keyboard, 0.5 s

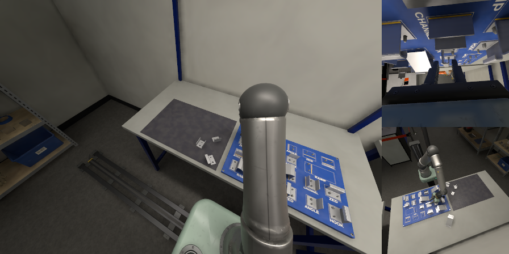R 437 597 345, 70 61 -38, 48 0 88, 27. Base. Camera 660, 0 77 64, 100 0 0

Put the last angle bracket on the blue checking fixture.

> a116 r34 w40 q12 j22 x7
